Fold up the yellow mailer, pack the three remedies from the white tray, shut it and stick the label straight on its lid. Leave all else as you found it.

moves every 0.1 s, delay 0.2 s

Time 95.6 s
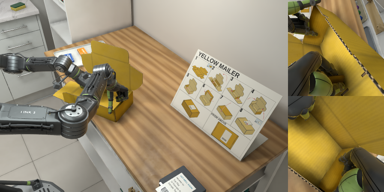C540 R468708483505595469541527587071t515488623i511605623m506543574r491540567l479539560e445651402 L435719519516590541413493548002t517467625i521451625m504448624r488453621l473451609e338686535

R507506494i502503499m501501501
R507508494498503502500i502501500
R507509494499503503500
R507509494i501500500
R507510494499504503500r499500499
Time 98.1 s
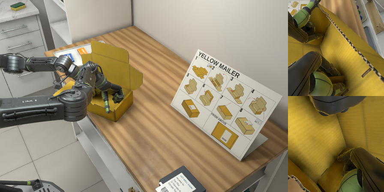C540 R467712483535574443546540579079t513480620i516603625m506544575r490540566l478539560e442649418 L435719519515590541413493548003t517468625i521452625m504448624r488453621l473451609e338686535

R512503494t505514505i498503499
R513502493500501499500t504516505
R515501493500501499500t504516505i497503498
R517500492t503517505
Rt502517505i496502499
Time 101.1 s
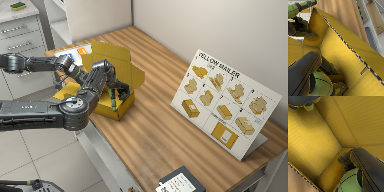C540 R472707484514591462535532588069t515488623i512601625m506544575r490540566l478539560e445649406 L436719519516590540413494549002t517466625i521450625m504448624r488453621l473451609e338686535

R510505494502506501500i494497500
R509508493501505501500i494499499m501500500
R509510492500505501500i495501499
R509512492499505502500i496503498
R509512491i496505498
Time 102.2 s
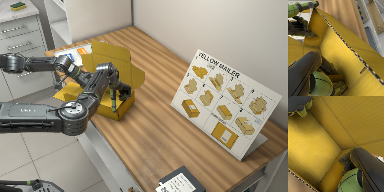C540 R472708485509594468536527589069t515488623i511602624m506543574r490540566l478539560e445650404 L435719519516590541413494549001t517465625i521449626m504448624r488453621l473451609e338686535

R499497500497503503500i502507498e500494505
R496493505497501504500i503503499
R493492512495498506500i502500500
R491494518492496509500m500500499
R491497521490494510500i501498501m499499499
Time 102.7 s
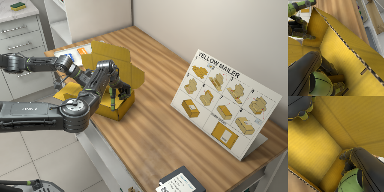C540 R470706486504593463535534588073t515488623i514607623m507544576r490540566l478539560e445648409 L436719519515590541413493548002t517467625i521451625m504448624r488453621l473451609e338686535

R491501521490493510500
R492507517493495507500
R492514512496498504500
R494520507
R495521504
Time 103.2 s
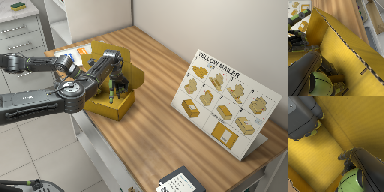C540 R465708495494586450521550584071t515488623i515605624m506544575r490540566l478539560e437648429 L436719519516590541413493549002t517467625i521451625m504448624r488453621l473451609e338686535

R497519502
R499516501i500501500
R499517499
Ri502508498
R500516495496500501500i503511497
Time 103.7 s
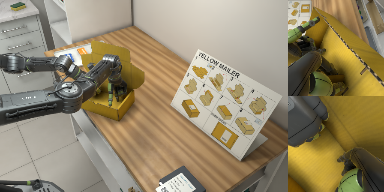C540 R464713497496588453521547586067t515488623i513597626m506544575r490540566l478539560e436651431 L436719519516590541413493548002t517466625i521449626m504448624r488453621l473451609e338686535

Ri503514496
Ri504516495
R498515494494501502500i504517494 L494522503
R496515492494503502500i504519493 L495520502
R494515490495506502500i505519493 L495519502
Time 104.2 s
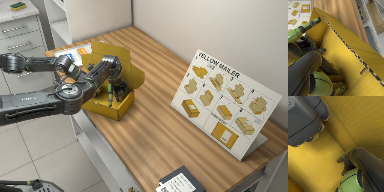C540 R464714497496589454522546586068t515488623i514598626m506544575r490540566l478539560e436651429 L436719519516590541413493548002t517466625i521449625m504448624r488453621l473451609e338686535

R492515489495507502500i505518493 L496518501
R490515487494508502500i506517493e503503492 L495517500
R488515486494509502500i507513494 L494517500
R485515485494510503500 L493517499
R483515483494510504500t506494499i508506498 L492517498
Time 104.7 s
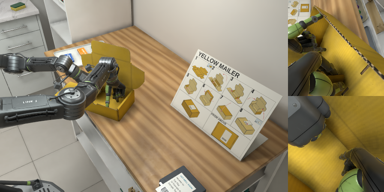C540 R461714493491589456533545583070t511492624i513612621m506544575r490540566l478539560e440651422 L436719519515590541413492548002t517466625i521450625m504448624r488453621l473451609e339686535

R480515481495511503500t509490498i508502500 L491517498
R479515481495512503500t511488497i508500501 L491517498
R479516481495512503500t513486496i507497502 L492516498
R479516483495511504500t514484496i507495503 L493516498
R479516484494511504500t514483495i506494503 L493516498
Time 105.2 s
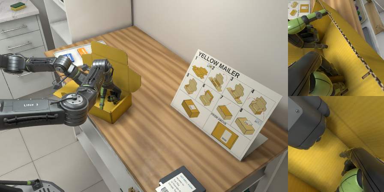C540 R454713488481589459549545575068t509497625i516615620m506544575r490540566l478539560e442652415 L434719518514590541413492548002t516467625i521452624m504448624r488453621l473451609e338687535

R480516484494510504500t513482494i505492503 L494515498
R481516486494509505500t511482494i503492504 L494515498
R482516486493509505500t510482494i503491504 L495515498
R483516487493508505500t507483493i502491504
R484515488493506505500t507483493i502491503e498505502 L496514499
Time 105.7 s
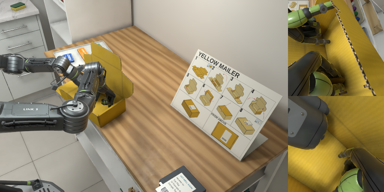C540 R447713485474590464561544566071t518491624i518611622m506544575r490540566l478539560e444654409 L433719517514590541413491548002t515469626i521455623m504448624r488453621l473451609e337687535

R487515490493504505500t505484493i501491503e498503504 L496514499
Rt503485494
Rt501486494i501491503
Rt501487494i501491503
Rt500488495i501491503
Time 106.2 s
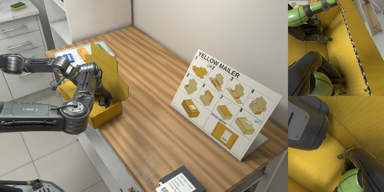C540 R445714484472590466565544562074t520486623i517608623m506544575r490540566l478539560e444653408 L432719517513590541413491548002t514469626i521456623m504448624r488453621l473451609e337687534

Rt500488495i501490503
R493515490t499488495 L498513500t503475493i499504499m500501499
R495515491t498489495i501490503 L499510501t504463485i498510495m500505497r500502499
R497516492i501489503 L500506501500500501500t506454477i498515492m500507496r500503498
R498516493t497491496i501489503 L501502501t506454476i498516491l500501500
R499516493t498494497i501489503 L502500501500500500500t503467486i497512494m500502499r500501500
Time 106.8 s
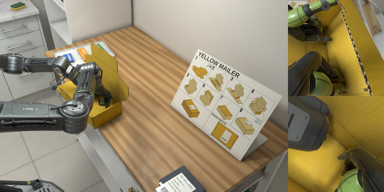C540 R445714485472590466565544562077t518482621i515606624m506544575r490540566l478539560e444653409 L432719517513590541413490548000t515467626i522454624m504453622r488455620l473451609e337687535

Rt498498499 Lt501492498i500505498m500499501r500499501l501500500
Rt499503501i502490502 L502500500t499504500i501501499m500497501r500497501l500498500
Rt499509504 Lt499506500i500499499m500494501r500495500l499496500
Rt500509504i501490502 Lt499506500i500495500m500492501r500492500l499494500
Rt500507503 Lt499511499i501480500m500486502r500483501l499481501
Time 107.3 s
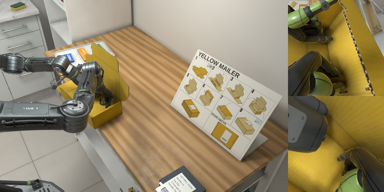C540 R446714485472590466565544562077t515480620i516601625m506544575r490540566l478539560e443653410 L432719517513590541413491548003t516469626i522452624m504450622r488452620l473450609e337686535

Lt499508499i499477500m500486502r500487501l499481501
Lt500503499i499477500r500490501l499484500
Lt500498499i498483500m500495501r500493501l499490499
Lt500497500i497489501m500498501l498491499
Li498493501
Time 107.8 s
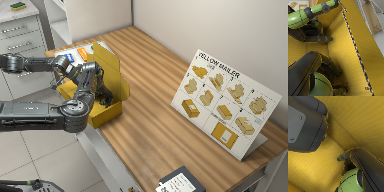C540 R446714486472590466565544562070t515487623i516601625m506544575r490540566l478539560e443653410 L432719518513590541413491548031t515478624i521429623m504434625r488436621l475432608e337686535

Lt500497500i500504502l497498501
L501497498t500496499i501497501l498501501
L499482491t500498500i501499501m500499500r500499500
L497465484t500504500i501498500m500494500r500494500l498497500
L495457480t500507500i501501500m500492500r500492500l499493500
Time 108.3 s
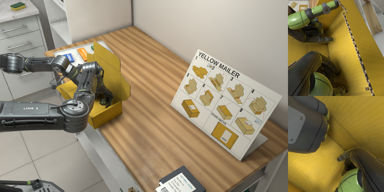C540 R446714486472590466565544562069t515487623i515600625m506544575r490540566l478539560e443653410 L432716516513590541413491548031t515474624i520424625m504433625r488432622l474429609e338686535

L493460481499500500500t500509500i501499500m500491500r500491500l499492500
L488472489494501497500t500518500i501487500m500483500r500483500l500482500
L483483498489501494500t500517500i500485500m500484500l500484499
L480489503487501493500r500488499
L480489503487501493500
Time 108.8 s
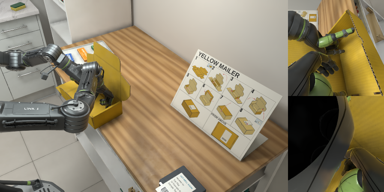C540 R446714486472590466565544562069t515487623i516601625m506544575r490540566l478539560e443653410 L427699509518593533413499550063t515492625i521414625m504414626r488414622l472410609e337684537

Ri500491502 L481489502487501493500
L481489502487501494500
L481490503487501494500
L481490503487501493500
L480490503487501493500
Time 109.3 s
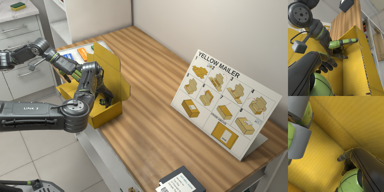C540 R446714486472590466565544562070t515488623i515601625m506544575r490540566l478539560e443653410 L416693510531595510416522549073t515497624i521409625m504410625r488408621l473409608e319686542

L480493502487501494500
L479501498486503495500
L479510495486504495500
Ri501490502 L481517494488504496500
L486519495491503497500
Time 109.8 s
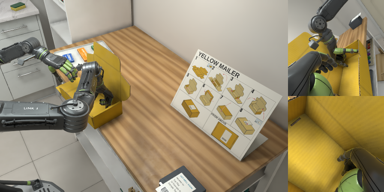C540 R446714486472590466565544562070t515487623i515601625m506544575r490540566l478539560e443653410 L405692509542590484422544544073t515497624i521409625m504410625r488408621l473409608e299687542

L494512497
Ri502490502 L499504498498500500500
hold
hold
L500499499
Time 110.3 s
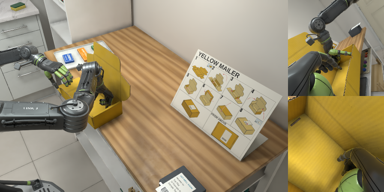C540 R446714486472590466565544562069t515488623i516600625m506544575r490540566l478539560e443653410 L401697508544587475424550541073t515497624i521409625m504410625r488408621l473409608e292688539

hold
L500501499
L502514498
L505525499
L514520507
Ri501491502 L524508514
L531501514
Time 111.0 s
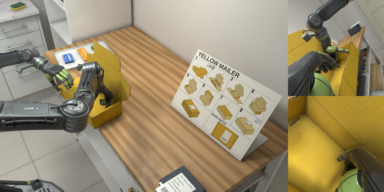C540 R446714486472590466565544562069t515488623i516601625m506544575r490540566l478539560e443653410 L403704509543587475424550541073t515497624i521409625m504410625r488408621l473409608e293690537

L534499508
L535499498t499499500
L532498488
L526498478t498498500
L520498472501500499500
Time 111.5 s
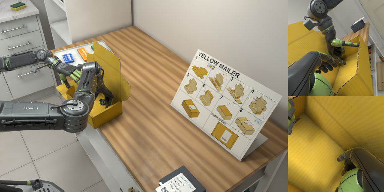C540 R446714486472590466565544562069t515488623i516600625m506544575r490540566l478539560e443653410 L420705513543587475424550541074t516498624i521409625m504410625r488408621l473409608e311693536

L511498469
L503498469t500498500
L497499473t501497500
Ri500491502 L495498480
L498487494t502498501
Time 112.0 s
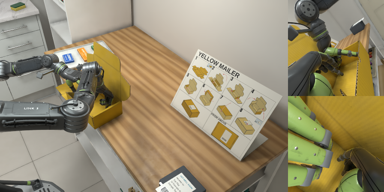C540 R446714486472590466565544562069t515488623i516601625m506544575r490540566l478539560e443653410 L426705498544587476424550542073t513498624i521409625m504410625r488408621l473409608e317696531

L502476506
L499471516500498501500
L490473519500496501500t502500500
Ri501491502 L477480521500493501500t501501500
L468488522500491501500
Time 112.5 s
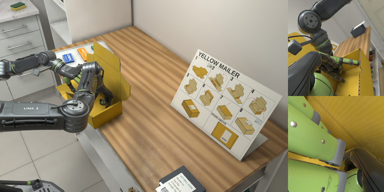C540 R446714486472590466565544562069t515488623i515600625m506544575r490540566l478539560e443653410 L425695500544587476423550540071t515495625i521409625m504410625r488408621l473409608e317693535

L464491523501490501500t500502500e460495507
L464492523501490502500
L464492523501490502500
L466492521501491502500
L479495512500495501500
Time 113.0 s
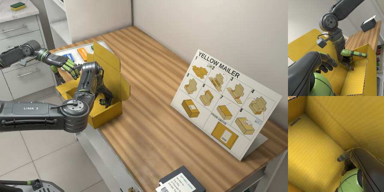C540 R446714486472590466565544562069t515488623i515601625m506544575r490540566l478539560e443653410 L407689513545588485416548527072t515497625i521409625m504410625r488408621l473409608e296688540

hold
Ri502490502 L501499499
hold
hold
Ri501491502
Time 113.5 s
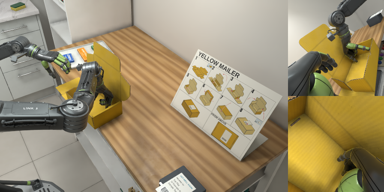C540 R446714486472590466565544562069t515488623i515600625m506544575r490540566l478539560e443653410 L399687518545588488414547521073t515497625i521409625m504410625r488408621l473409608e289685541

hold
L500500498
hold
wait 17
Le504511491
Le508522482
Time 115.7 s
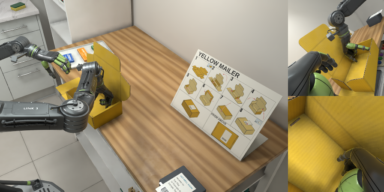C540 R446714486472590466565544562069t515488623i516600625m506544575r490540566l478539560e443653410 L399688518545588488414547521073t515497625i521409625m504410625r488408621l473409608e289685541

Le511526477
Le514525475
Le516524473
Ri500491502 Le517522472
Le518520473
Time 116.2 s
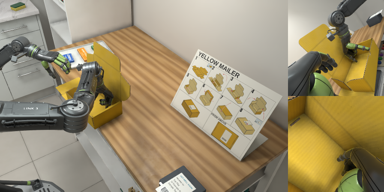C540 R446714486472590466565544562069t515488623i516600625m506544575r490540566l478539560e443653410 L399687518546588488415547521073t515497625i521409625m504410625r488408621l473409608e295698529

hold
hold
Le502501498
hold
Ri501491502
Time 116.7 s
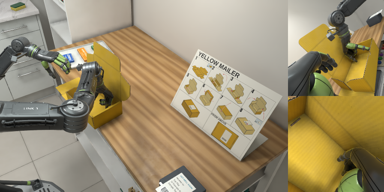C540 R446714486472590466565544562069t515488623i515601625m506544575r490540566l478539560e443653410 L399688518545588488414547522073t515497625i521409625m504410625r488408621l473409608e300703521

hold
hold
R496515490 L484512504499494499500
R497515491 L467525510497489498500
R497514492i501492502 L459530512497488497500
L461530512497488497500e447499454
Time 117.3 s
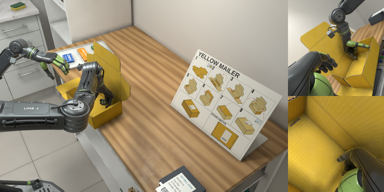C540 R447714486472590466565544562068t515487623i515599625m506544575r490540566l478539560e443653410 L393693520548587490414549514073t515497625i521409625m504409625r488408621l473409608e289705515

R497514492 L462531512497487497500e454495451
L462531512496487498500e458490452
Ri502494501 L463530512496488498500e464487456
L465531511497488497500
Ri502495501 L475536508498490497500
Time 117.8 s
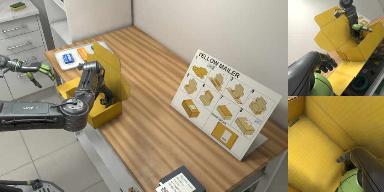C540 R447714486472589465565545562068t515488623i515597626m506544575r490540566l478539560e443653411 L372709527555583495417554490073t515497625i521409625m504409625r488408621l473409608e265701490

L488540504499492497500
L499542500501493496500
L507540499502494496500
L515528501501497497500e510507502
L522514504e510508515
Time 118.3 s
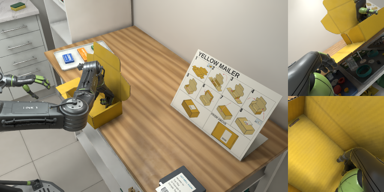C540 R447714486472589465565545562068t515488623i515598626m506544575r490540566l478539560e443653411 L366730530561579503424560477073t515497625i521409625m504409625r488408621l473409608e263700475

L524504506
L523498506
L515487505500503500500
L506476504500507500500
L503472504501510501500
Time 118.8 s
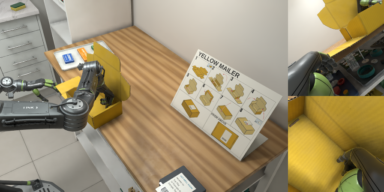C540 R447714486472589465565545561068t515488623i515597626m506544575r490540566l478539560e443653411 L376732533563578502424562478072t515497625i521410625m504410625r488408621l473409608e269704483

L504472503501511500500
L506472502502511500500
L508473500502513500500
L510474499502514500500
L512475498502514500500i500498501
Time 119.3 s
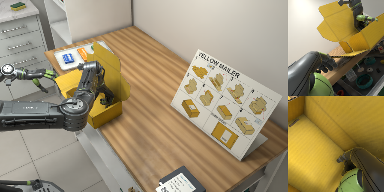C540 R447714486472589465565545561068t515488623i515597626m506544575r490540566l478539560e443653411 L379717534562578492421562496072t515497625i521410625m504410625r488408621l473409608e268701499

L515475496503515500500
L518476494503515499500
Ri502495501 L519478494502515499500i501499500
L521479492502516500500i501499499
L524481491502516501500
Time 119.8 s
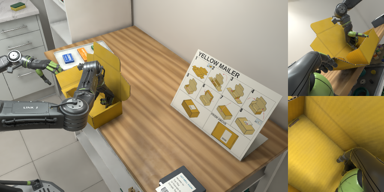C540 R447714486472589465565545561068t515488623i515597626m506544575r490540566l478539560e443653411 L386704532558579479424562521073t515497625i521409626m504410625r488408621l473409608e276699517

L526484489503516501500
L527486488503516501500
L528487487502516501500
L529491486502515502500
L529495485503514503500
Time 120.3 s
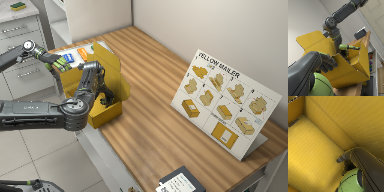C540 R447714487472589465565545561067t515488623i515597626m506544575r490540566l478539560e443653411 L400696526548581466433559545072t515497625i522410625m504410625r488408621l473409608e296696531

Ri502495501 L530498484503513503500i499498500
L528498484503512503500
L517498489502507502500
L506499495501502500500
R494513490 L500500498
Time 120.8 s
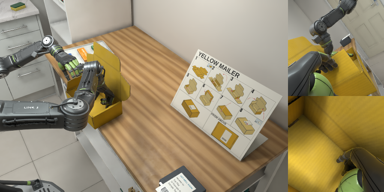C540 R447714487472589465565545562067t515488623i516596626m506544575r490540566l478539560e443653411 L413695519535585461442553562072t515497625i521411626m504410625r488408621l473409608e317692536

Li500497499
Li500497499
Li500496499
hold
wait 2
Li501496500
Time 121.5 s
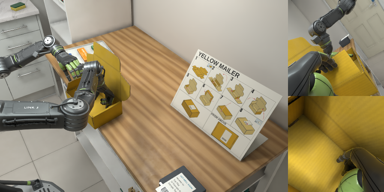C540 R447714486472589465565545561068t515488623i516597626m506544575r490540566l478539560e443653411 L413695519536585461442553562072t515497625i521410625m504410625r488408621l473409608e317693536

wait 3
Li500497500
hold
hold
L507504494502500502500i500497500
L514509489504500504500
L517511487505500504500
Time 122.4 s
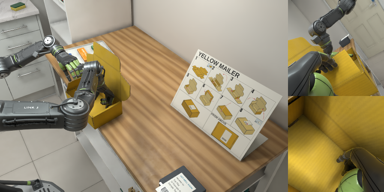C540 R447714486472589465565545561068t515488623i516597626m506544575r490540566l478539560e443653411 L413696519535585462442552562073t515497625i521408625m504410625r488408621l473409608e318693536

L516511488505500504500t500498499i500502500m500502500r500502500l499500500
L512512491505500505500t500494500i500504500
L508512494506499505500t500484500i499511501m500504500r500504500l500502501
L506512495506499506500t501474498i499516500m500508500l500501500
L505512496507500506500t501477497i499514499m500509499r500505500l500503500
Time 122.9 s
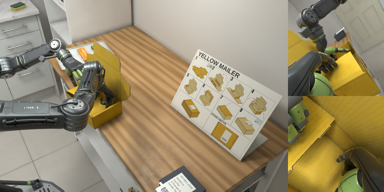C540 R447714486472589465565545561068t515488623i516597626m506544575r490540566l478539560e443653411 L420703514528591469438541566064t515491625i521412626m504412625r488411621l473410609e325692535

L504511499508499505500t501483496i500513498m500509499
Ri501494501 L503511499509498503500t498511500i501498499m500502500r500506500l500505500
L504512498510498503500t498515501i501496500m500499501l499503500
Ri501494502 L504513498511498503500t498514501i500497501m500501501r500506500l500505500
L502510500511497502500t499503501i500500501
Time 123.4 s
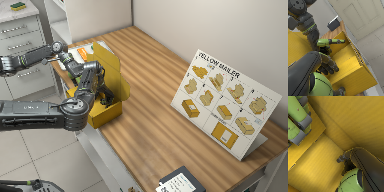C540 R447714486472589465565545561068t515488623i515597625m506544575r490540566l478539560e443653411 L422709514521597484433526570049t515484624i521421625m504420625r488418621l473416609e327690535

L500508501512496500500t500495500i500500501m500500501r500505500l500505500
Ri501495501 L500507501514496500500m500499500
Ri501496501 L500508500514496500500t501490500m500499500r500508500l500509500
Ri501496500 L501508501513497498500i500500499m500501499r500499500l500501500
Ri501497500 L501509502512498497500t500495499i500504499m500503499r499500500
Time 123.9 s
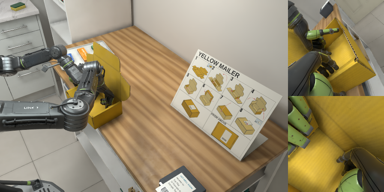C540 R447714486472589465565545562068t515488623i515597626m506544575r490540566l478539560e443653411 L422713516520598508428509569049t515483624i521418626m504419625r488424621l473423609e327690536

Ri501498500 L502509502511498496500t500496499i500506499m500505500r500501500l500499500
L502508502511498495500t500497499m500505500r500501500l500502500
L501505502510499495500t500497500i499505500
Ri502497501 L501503502508499494500t500497500i499504500m500503500r500501500l500503500
L501502502507500494500t500497500i500504500m500503500r500501500
